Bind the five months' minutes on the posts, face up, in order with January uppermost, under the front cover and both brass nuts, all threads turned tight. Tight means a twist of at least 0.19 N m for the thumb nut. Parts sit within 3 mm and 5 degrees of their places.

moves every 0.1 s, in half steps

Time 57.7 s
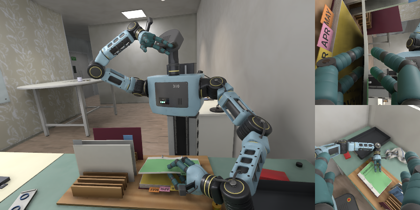C514 R504479428551549429422491438112t519434631i519566631m481566631r481434631e415497471 L511591369437518576504404527012t518514630i519486631m481487630r481514630e591565388

Lt500503501
Lm500496501
L500500498499500496500m500496501
L499502494495500491500m500496501
L498506487489496480500m500496501
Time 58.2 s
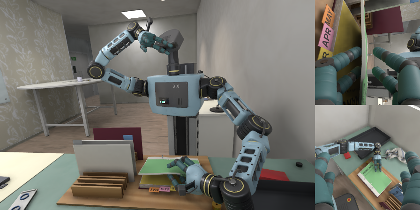C514 R504479428551549429422491438112t519434631i519566631m481566631r481434631e415497471 L511591369438521575501404528016t518516631i519484631m481485631r481516631e591565387

L495508481485494471500m500496501e501472484
L494510477480492464500
L493510472479492460500
L493508472477492457500m500500499
L493508472479492460500m500502499
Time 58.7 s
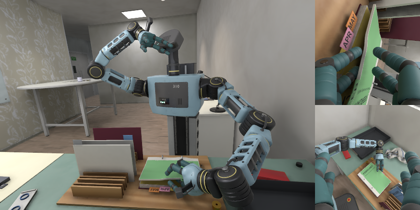C514 R504479428551549429422491438112t519434631i519566631m481566631r481434631e415497471 L510594364443545568477411539016t518516631i519484631m481482631r481516631e591559384

L494506475482494466500
L494504475486496475500
L497496471
L498484467
L499452469
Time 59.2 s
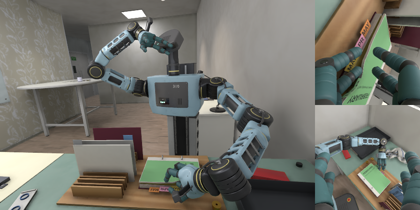C514 R504479428551549429422491438112t519434631i519566631m481566631r481434631e415497471 L509594358448557564464418544016t518516631i519484631m481483631r481516631e587555382

L496418479496500501500t500499500r500501500
L487386496485504505500t500495498i500506498m500507498r500494498
L475372514470508511500t500498500i500502500m500503500r500498500
L464378532454514516500t500495498i500508497m500508497r500492497
L456390545443518523500t500501501i500498501m500499501r500502501
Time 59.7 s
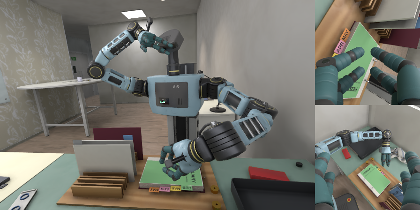C514 R504479428551549429422491438112t519434631i519566631m481566631r481434631e415497472 L506575357448563558469423556009t518512630i519487630m481488630r481512630e589547380

L450404554439522524500i500498501r500502501
L445412557437522525500i500497502r500503502
L437420560435522525500
L428426564434522527500e491466492
L411436570435522525500
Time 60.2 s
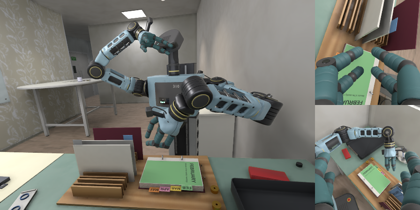C514 R504479428551549429422491438112t519434631i519566631m481566631r481434631e415497471 L493557368443575533492455589012t518513631i519486631m481486631r481514631e592541379

L393446575439522526500
L377464576445518523500
L367478574452516520500
L362494571458514517500
L358506566463512516500
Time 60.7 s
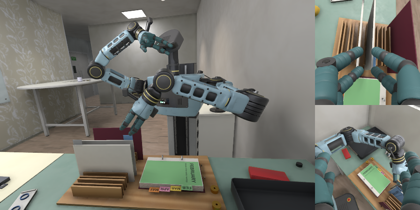C514 R504479428551549429422491438112t519434631i519566631m481566631r481434631e415497471 L472552380436576515506485599012t518514631i519486631m481486631r481514631e578537377

L364520557471510513500
L376532545478506510500
L403536530
L432534518
L462522508
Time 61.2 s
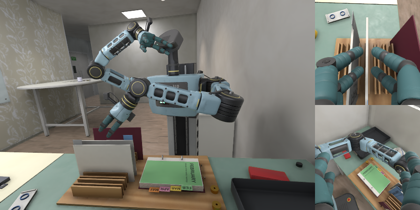C514 R504479428551549429422491438112t519434631i519566631m481566631r481434631e415497471 L448557388432573508511500599012t518514631i519486631m481486631r481514631e560537379

L483514503
hold
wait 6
L504498501
hold
hold
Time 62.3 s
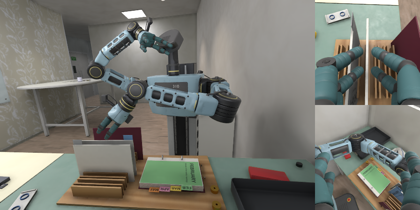C514 R504479428551549429422491438112t519434631i519566631m481566631r481434631e415497471 L447559388432573507511500599012t518514631i519486631m481486631r481514631e558537379

hold
L496510501
L489522502
L483536503500502500500
L481546503
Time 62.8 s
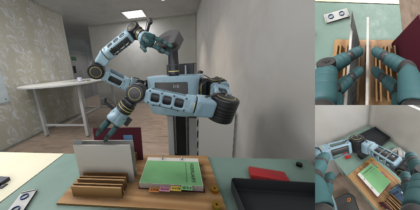C514 R504479428551549429422491438112t519434631i519566631m481566631r481434631e415497471 L445561388432573507511500599012t518514631i519486631m481486631r481514631e557538380

L479552504
L481554503
L483550505
L485542503
L491528503
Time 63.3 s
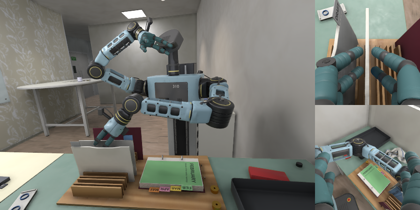C514 R504479428551549429422491438112t519434631i519566631m481566631r481434631e415497471 L441572389432573508512500599012t518514631i519486631m481486631r481514631e554543381

L496514501
hold
Lt500495500i500505500m500505500r500495500
hold
Lt500495500i500506500m500505500r500495500
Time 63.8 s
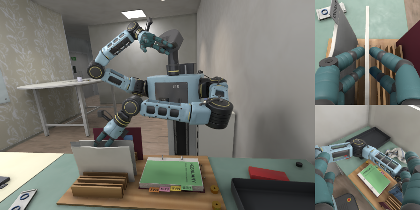C514 R504479428551549429422491438112t519434631i519566631m481566631r481434631e415497471 L440573389432573508512500599004t518510631i519489631m481490631r481510631e554543382

Lt500495500i500506500m500505500r500495500
Lt500498499i500502499m500502499r500498499
Lt500489494i500516491m500516492r500484492
Lt500480488i500530480m500529481r500471481
Lt500475484i500537472m500536473r500464473
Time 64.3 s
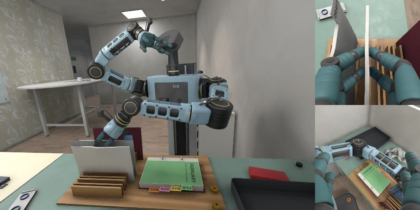C514 R504479428551549429422491438112t519434631i519566631m481566631r481434631e415497471 L440573389432573508512500599000t518507630i519492631m481492630r481508630e554543382

hold
Lt500477485
hold
hold
L508488501
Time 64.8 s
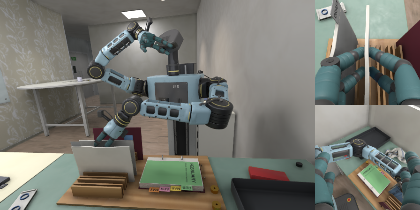C514 R504479428551549429422491438112t519434631i519566631m481566631r481434631e415497471 L440573389432573508512500599000t518506630i519492631m481493630r481507630e554543382

L514474500
L527446499
L543422495
L571414490502500500500
L596420486506500499500
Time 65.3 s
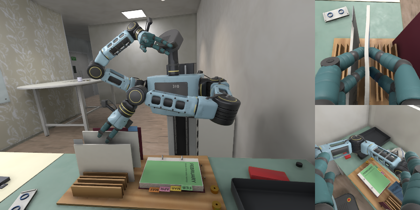C514 R503479428551549429422491438112t519434631i519566631m481566631r481434631e415497471 L447562388432573508511500599000t518506630i519492631m481493630r481507630e558540380

L619442480511500498500
L634464475513500498500
L643482472514502498500
L647490471515502497500
L649494471517502497500
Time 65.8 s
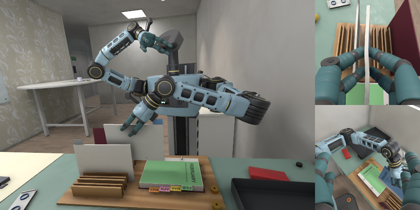C514 R504479428551549429422491438112t519434631i519566631m481566631r481434631e415498471 L473555383432572514511492599000t518506630i519492631m481493630r481507630e580540377

L648496469519502495500
L644500466527502495500
L635506461538502494500
L609514460548502492500
L578520461556502492500
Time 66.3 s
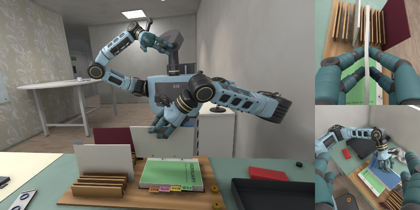C514 R504479428551549429422491438112t519434631i519566631m481566631r481434631e415498471 L498556376435570530511470595000t518506630i519492631m481493630r481507630e602542382

L544528467560502492500
L521536471563502491500
L508544475563502491500
L503548480563502491500t500478486
L503552484562502493500
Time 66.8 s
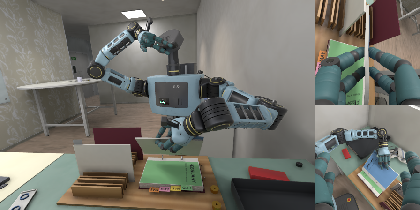C514 R504479428551549429422491438112t519434631i519566631m481566631r481434631e415497471 L503563371439555557510434574000t518506630i519492631m481493630r481507630e599547382

L502556490562502493500
L501560494562500493500
L500564498560500492500
L502570502556500492500
L503574507550502493500e454536506
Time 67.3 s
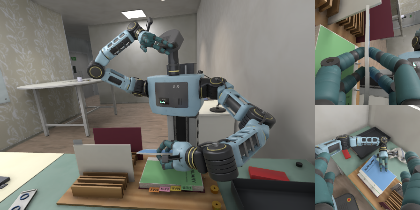C514 R504479428551549429422491438112t519434631i519566631m481566631r481434631e415497471 L503574369441533574507411545000t518506630i519492631m481493630r481507630e590556382

L503568507538502494500
L503556507523500496500
L501538504511500498500
hold
hold
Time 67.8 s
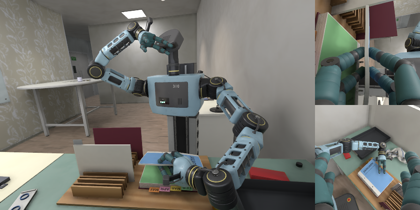C514 R504479428551549429422491438112t519434631i519566631m481566631r481434631e415497472 L503584370443521579505404529000t518506630i519492631m481493630r481507630e585560384

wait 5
L500498502
hold
L499498504
L499498504
hold
Lt500478487i500537472
hold
hold
L502504502
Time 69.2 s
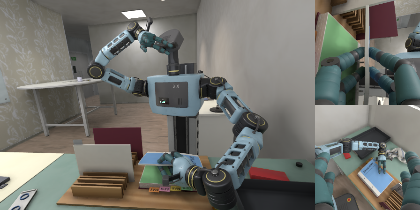C514 R504479428551549429422491438112t519434631i519566631m481566631r481434631e415497472 L503584370443521579504404529000t518506630i519492631m481493630r481507630e585560384

L502508502
L501512504
L501512504
L501514504
L500514502
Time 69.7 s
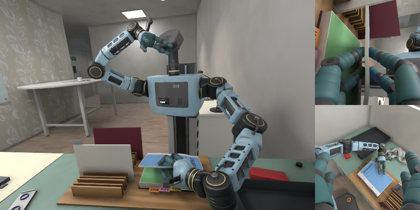C514 R504479428551549429422491438112t519434631i519566631m481566631r481434631e415497472 L503587371443521579504404529000t518506630i519492631m481493630r481507630e584561384

L500516502
L500516500
hold
L502506502
hold
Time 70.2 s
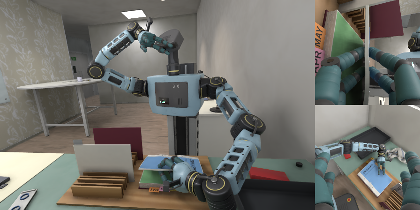C514 R504479428551549429422491438112t519434631i519566631m481566631r481434631e415497472 L503589371443521579504404529000t518506630i519492631m481493630r481507630e583562384

hold
hold
Lt500484492i500530481m500528482r500472482
Lt500494497i500511495m500510495r500490495
Lt500501500i500499500m500499500r500501500
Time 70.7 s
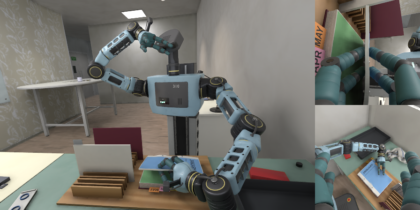C514 R504479428551549429422491438112t519434631i519566631m481566631r481434631e415497472 L503589371443521579504404529000t518508630i519491631m481492630r481508630e583562384

Lt500503500i500497500m500497500r500503500
Lt500504500i500495500m500495500r500505500
Lt500507500i500494500m500494500r500506500
hold
Li500497500
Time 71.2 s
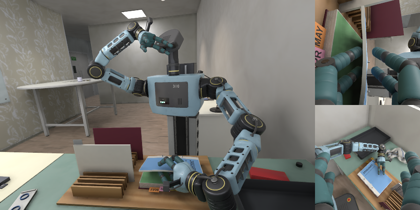C514 R504479428551549429422491438112t519434631i519566631m481566631r481434631e415497472 L503589371443521579504404529015t518515630i519484631m481485631r481515631e583562384

Li500499500
L500500498499498496500
L499502496495498491500
L498504487489496482500
L495506481484494473500t500500501
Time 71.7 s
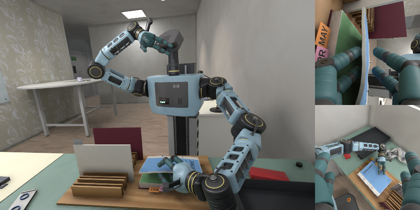C514 R504479428551549429422491438112t519434631i519566631m481566631r481434631e415497472 L503590369443527578499405531016t518516630i519484631m481484631r481516631e583561384

L494510475480492464500
L493512472477490459500
L493512472475490459500
L493510472476492461500
L495506473483494471500
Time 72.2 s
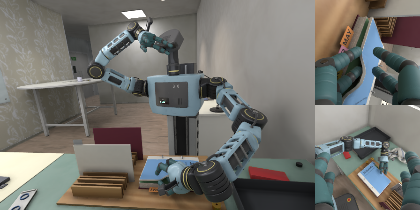C514 R504479428551549429422491438112t519434631i519566631m481566631r481434631e415497472 L501593364449551569473414544016t518516631i519484631m481484631r481516631e582555381

L497502473487496480500
L499492469
L497476469
L499444473
L497408485494500501500t500499500i500501500
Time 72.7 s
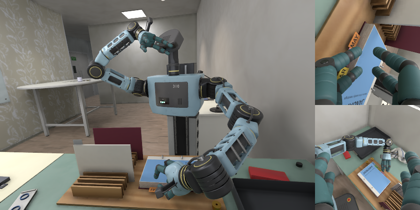C514 R504479428551549429422491438112t519434631i519566631m481566631r481434631e415497472 L501590358452557566467418547016t518516631i519484631m481484631r481516631e577551380

L492382511480504509500t500495498i500506498m500506498r500495498
L487372540467508516500t500498500i500502500m500502500r500498500
L484380566451512522500t500496498i500506498m500506498r500494498
L481394584445514527500t500501501i500499501m500498501r500502501
L479406596438516530500m500499501r500502501e576468509
